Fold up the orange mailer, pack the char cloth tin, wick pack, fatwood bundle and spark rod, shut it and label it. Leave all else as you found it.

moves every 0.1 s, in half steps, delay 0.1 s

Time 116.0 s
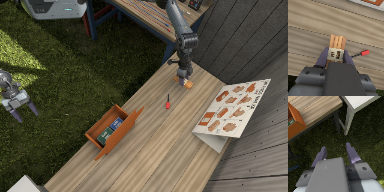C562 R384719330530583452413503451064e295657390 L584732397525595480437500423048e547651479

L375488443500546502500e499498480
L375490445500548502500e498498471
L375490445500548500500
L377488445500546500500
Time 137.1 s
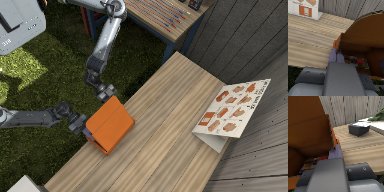C562 R463729307575513435434502425002e377664308 L493725347570544444438498422006e484654449

Re471546492
Re463554492
Re458556494
Re458556498
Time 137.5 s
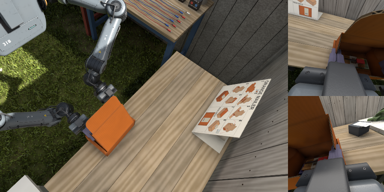C562 R463729307574513434434502425002e372673307 L493725347570544444438498422006e484654449

Re455558501
Re455558505
Re456558510
Re457556514
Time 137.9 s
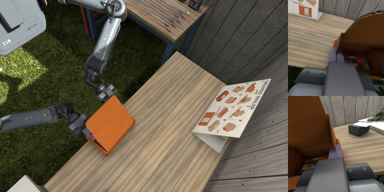C562 R463729307574512434434502425002e362686307 L493725347570544444438498422006e484654449

Re459554518
Re460554522
Re462554527
Re465552531
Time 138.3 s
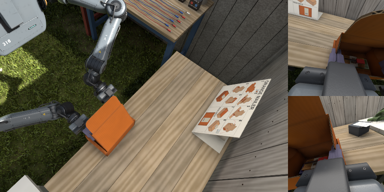C562 R463729307574512434434502425002e353698311 L493725347570544444438498422006e484654449

Re466552537
Re469550542
R500500500e471548546
Re472548550
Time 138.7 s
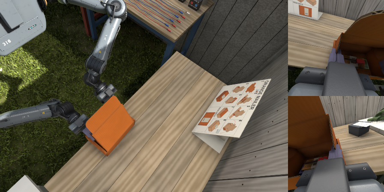C562 R463729307575512435434502425002e345710319 L493725347570544444438498422006e484654449

Re475546557
Re479544562
Re482542566
Re486538569
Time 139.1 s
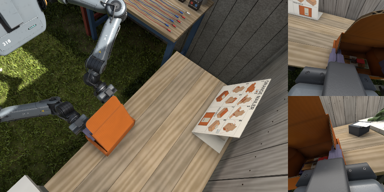C562 R464729307575512435434502425002e339720332 L493725347570544444438498422006e484654449

R498500500e492526551
Re498510524
hold
hold
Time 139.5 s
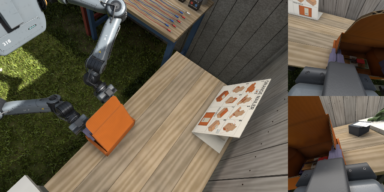C562 R464730307575512435434502425002e337726342 L493725347570544444438498422006e484654449

hold
L500500500
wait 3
L500500500
hold
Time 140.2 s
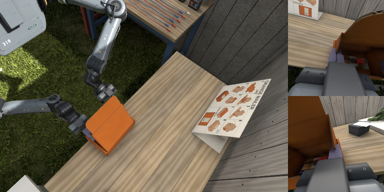C562 R463730307575513435434502425002e337726342 L493725347570544444438498422006e484655449

hold
hold
L500500500500500500515
hold
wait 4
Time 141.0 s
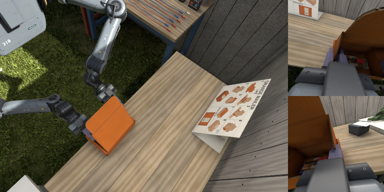C562 R463730307575513435434503425002e337726342 L493725347570544444438498422021e484655449

L495496503
L472484522
L454472540500504500508
L468466538498518502500
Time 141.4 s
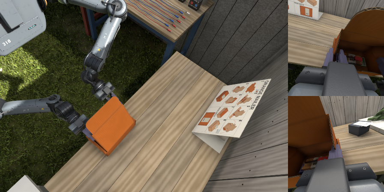C562 R463729307575514435434503425002e337726342 L489722351569545443438498422021e484656451

L494462525497534504500e512390554
L513458518497546504519e508404584
L520454515495556505500e504458620
L520448513493564505519e498500637
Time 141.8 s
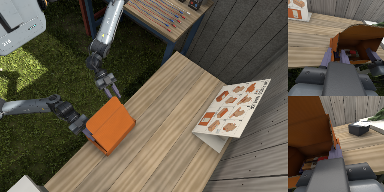C562 R464729307575514435434503425002e337726342 L488714356550545426419495442037e486640464

L524446514491566503500e490522624
L526446514491566503511e486518591
L526448514493566505500
L522446503493566505509
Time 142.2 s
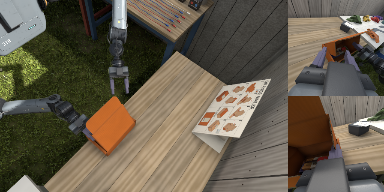C562 R463730307575513435434502425002e337726342 L493703359507542409401490488060e485642490

L517442482493566505500
L507442455493566505508
L499440427493564505500
L487452413495554505504
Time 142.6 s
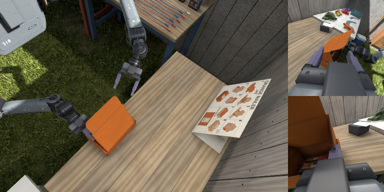C562 R463730307574513435434503425002e337726342 L495690353460537416408487537077e486640482

L469472412497540504500
R498498500 L460500427498526502500
L461528450
L467544475
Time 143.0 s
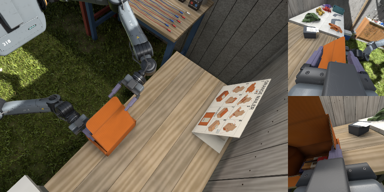C562 R463729307574513435434502425002e337726342 L489686335438534429422486561081e485643455

L476548498
L482552509e503514505
L484556514
L486558510
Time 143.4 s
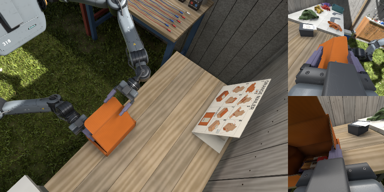C562 R463730306574514434433502426002e337726342 L483697335438533429422486561082e485647452

L493560505
L500558500
L509556495
L511546494495500493488
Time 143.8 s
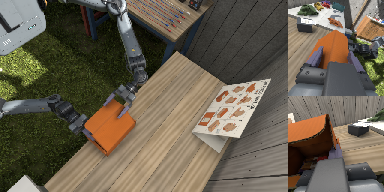C562 R463730307574513434434502425002e337726342 L482709335438533429422486561082e485653451

L511534496489500482500
R500496502500500498500 L509528497484498473475
L507520497478498468500
L507512497483500475500
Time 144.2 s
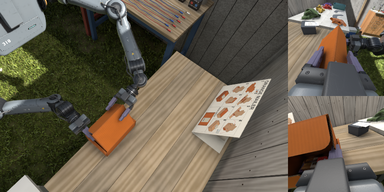C562 R463729307574513434433502425002e337726342 L485714334443533425421505561070e484657450

L502508498494500489500
hold
hold
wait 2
R500498498498500500511
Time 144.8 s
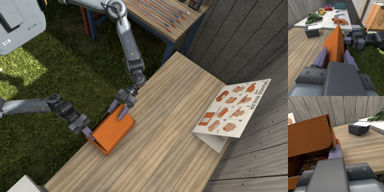C562 R463730307574513435434502425002e337726342 L485715333446533423422515561057e484657451

hold
hold
hold
R500500500
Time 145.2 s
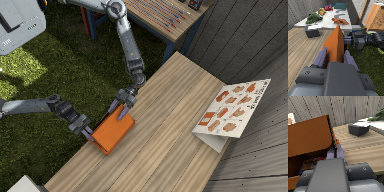C562 R463729307575513435434502425013e337725342 L485715333446533423422515561057e484657451

hold
R484498510500498500500
R453492527495490503500
R429490544493488505500 L497508506497500493497
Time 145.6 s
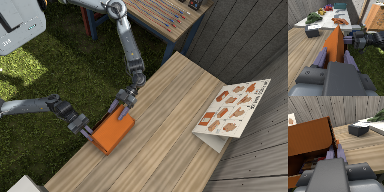C562 R461729308576512436435502424013e335726342 L485715333446533423422515561057e484657450

R418490550495494503500 L492518511488500484500
R429492528489496508503 L490524513483500477496e503494509
R451494478475494518500 L490526513482500473500e501498506
R468494430462492527505e456458427 L490528511482500473500e504506517
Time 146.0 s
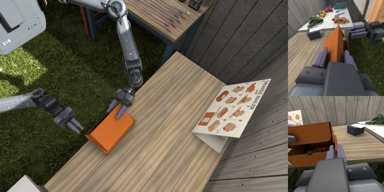C562 R445727315579512440440491420013e319725340 L483718335450532420425531559054e484656452

R476496401453488533500 L493528509482500475497e503518523
R480500392450488537500 L493530509480500475500
R483500394450488535500 L492532511482500475500
R491500436470492522500 L495522507491498482500
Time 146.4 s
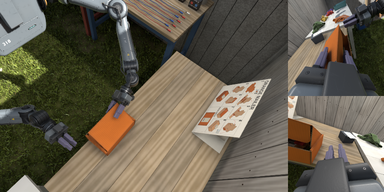C562 R440726294581511442454449427018e310713323 L481724336455528415434554552052e485660456

R497500479491498507500 L499510504
R502502502500500502503
hold
hold
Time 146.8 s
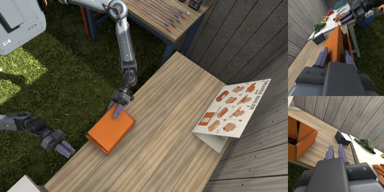C562 R439726288581512443460440431018e308708318 L481725337458528414437559550052e485661456

L500500500500500500500
hold
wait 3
R510508459482496513509 L499504504509500509505
R519516416466492525500 L497508506517500521510
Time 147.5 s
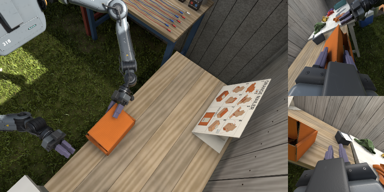C562 R439726288581512443460440431021e308708318 L481725337458527414437559550051e485661456

R521514398459490528500 L497506506526498532500
R523516402459488530500 L495504507532498541515
R522518406461490531500 L495502507536500544500
R520518406461490531500 L493506507538500544519
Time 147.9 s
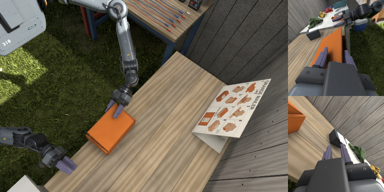C562 R444729268583512445479416450030e313703311 L480725338451531418426534558052e485661456

R520518406461490531500 L493512507536500542500
R520516406461490531500 L493520505531500537500
R522518406461490531500 L498522502519500523500
R519516412464492527500 L497526504
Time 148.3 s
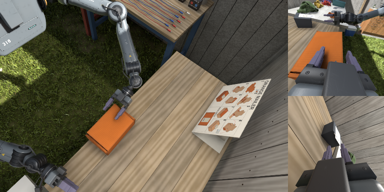C562 R449733247584515447504402478030e323698306 L479727339441534427421496561071e484664453

R510508449479494517500 L497518504
R502504486
L498504502502500500500
R500502502500502500500
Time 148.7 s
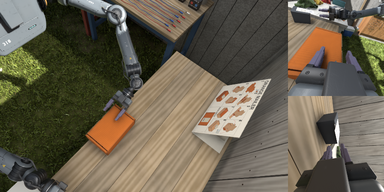C562 R452735234584517449517402496030e331695304 L479730339440533428422491561071e483666452

R500500500
hold
L498502500
hold
R506502499 L500490500502500500497
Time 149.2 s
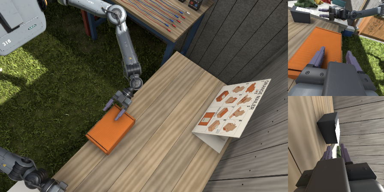C562 R452735234584517448517402496030e331695304 L479730339440534428422491561071e483666452

R521502495 L502468498504498501500
R533500493 L514456488509486495481e511450508
R535498493 L528466476516472490500e511440510
R531498493 L535476469522464487464
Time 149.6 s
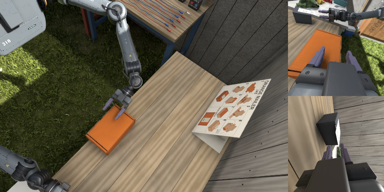C562 R456736233584517448517402496030e337695305 L479725338443537426419489557071e484660453

R525500494 L533484467524460485500
R521498493 L536482465525458483469
R521500495 L538482465524458485500
R521500495 L538480465524458485479
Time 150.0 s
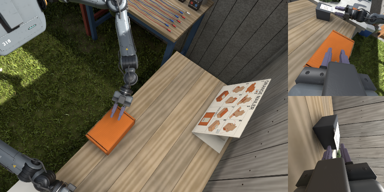C562 R462735232584517448517402496030e344695306 L487720331471555422405491529021e485648452

R521500495 L538482465527458484500
R515500494500500500470 L528486474520466487500
L512492486
L502500498502496498500
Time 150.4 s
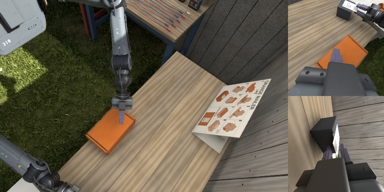C562 R466735231584517448517402496030e350695308 L495716324501570429400499498000e482639443

hold
hold
hold
R500498498
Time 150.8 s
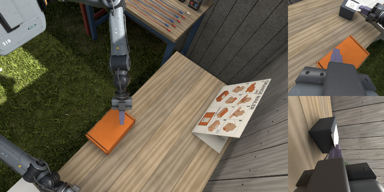C562 R466734231584516448516401496000e350694308 L495716324503571429400500496000e482639443

R505476497
R505446497
R500424498
R494436501e465472475
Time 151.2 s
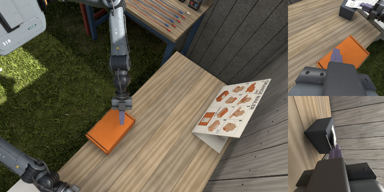C562 R467729231584517448517402496000e348693305 L496716324503571429400500496000e482639443

R496472501
hold
hold
hold
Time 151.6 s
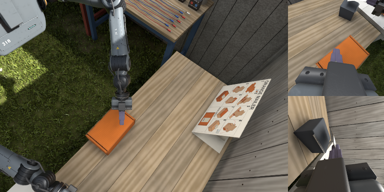C562 R466721231584517448517402496000e343689302 L495716324503571429400500496000e482639442

hold
hold
R500498498
L500500498
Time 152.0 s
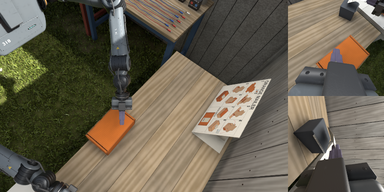C562 R466721231584517448517402496000e343689302 L496716324503571429400500496000e482639442

hold
hold
R498500500
R499500510
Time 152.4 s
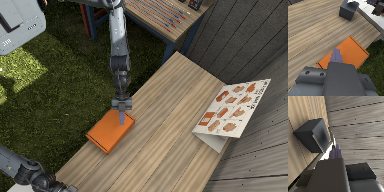C562 R466720230584517448517402496000e344689302 L496716323503571429400500496000e482639442

R498498554500506500500 L498500498
R497494603500512500500 L495504495
R493496624500514500500 L492506497
R495496627500514500500 L492506497
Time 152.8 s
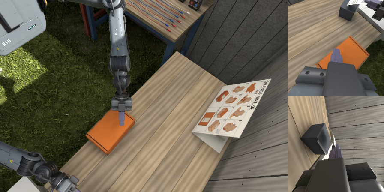C562 R466720239582517446517402495000e338692302 L495716323503571429400500496000e481639442

R497494625500514500500 L495502493
R497492625500514500500e511528520 L495502493e495496491
R499494625500516498500e531530525 L495504495
R503498626500516498500 L493504495
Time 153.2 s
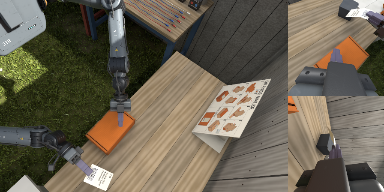C562 R464718270575517436517402493000e335698306 L494717322503571429400500496000e481639440

R509502627500516500500 L495504495
R515502628498516500500 L495504493
R520502626498516500500 L497504493
R520502624500516500500e593556623 L495504495
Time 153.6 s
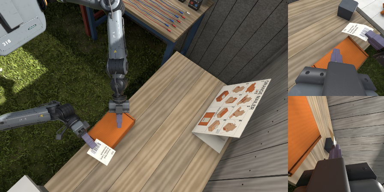C562 R466718298568517428515402491000e350706317 L492718320503571429400500496000e480640439

R518504622500516500500e565578672 L493506495
R512514609498518500500e538572690 L492506497
R502534565498512502500e509548643 L494506497
R499550522e486528581 L493510491
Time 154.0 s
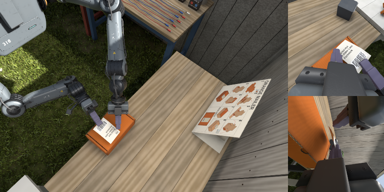C562 R470719325559517421514402489000e364720350 L491719319503571429400500497000e480641437

R498550498498502500500e481520548 L483536475
R500542498e484514536 L476560468
R500524502e491508519 L482558483
L495538495
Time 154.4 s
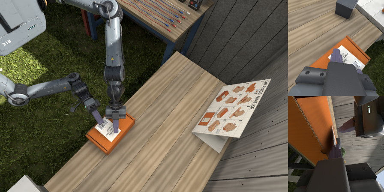C562 R470729327557516419514402490000e361725363 L488727315502571429400500497000e478646432

R502500500 L502518500
hold
L500506502
hold
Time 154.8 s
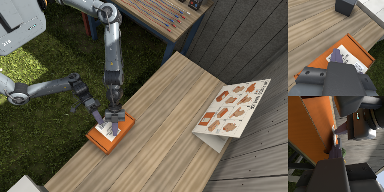C562 R470730327557516419514401490000e360725364 L487732314503570429400500496000e477649431

hold
hold
hold
R502500502
hold
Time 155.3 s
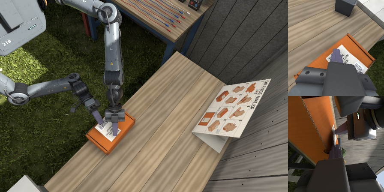C562 R470730327557516419514401490000e360725364 L487732314503570429400500496000e477649431

hold
R502500502500498500511
hold
hold
hold
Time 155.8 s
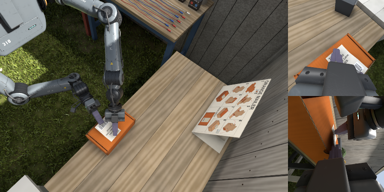C562 R470730327557516419514401490004e360725364 L487732314503570429400500496000e477649431

hold
R500500502
R491500507
R475500518e478510525
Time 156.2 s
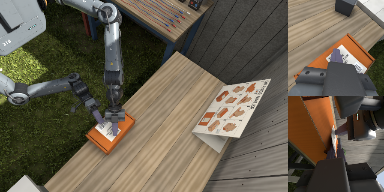C562 R470730328557516420514401490011e360725364 L487732314503570429400500496000e477649431

R466500527e468516540
R463502529e465516541
R462498510500502500521e460516535 L491498509
R456490483e452516525 L475486520
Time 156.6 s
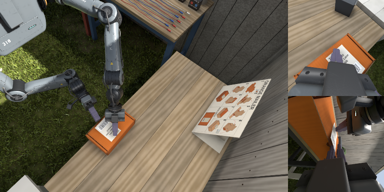C562 R464730333558517420514402490011e354728370 L487732314503570429400500496000e477649431

R453484463500500500540e448514506 L470488522
R452482456500500500540 L482510515
R454482457500500500540 L480512513
R454484457500500500537 L473490520
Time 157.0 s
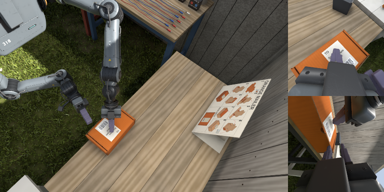C562 R453727327557517420514402489037e343731372 L482731318503571429400500496000e479647435

R454484459498500500540 L472488522e508484517
R453484461498500500528 L482510515e503496509
R464486468 L480514515e503504505
R484494483 L471494520e506490515
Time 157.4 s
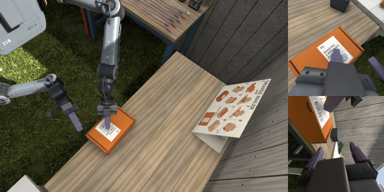C562 R443723317557516420514402490094e333732365 L477731322503571429400500496000e480646438

R498500498 L472488522
L483510518
L491520507
L494512501
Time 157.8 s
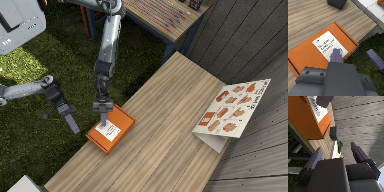C562 R441723315557516420514402490094e331731363 L472732326503571429400500496000e481645441

hold
hold
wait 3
R498502500
hold
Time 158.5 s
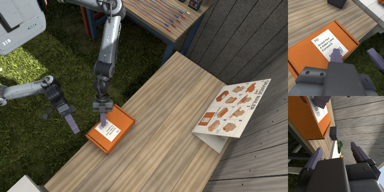C562 R441723315557516420514401490094e331731363 L472732327503570429400500496000e481646441

hold
R498500500
hold
L498500502502500502510
L497476506502500502507
L500448512500500500521e505466519
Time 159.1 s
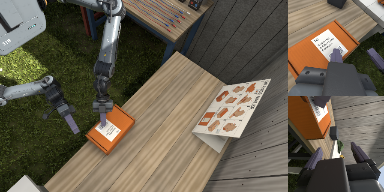C562 R441723315557516420514402490094e331731363 L471732327503571429400500496000e481646441

L504450529e509462534
L507468548500500500530e513474548
L506478554e512478552
L504480555500502500540
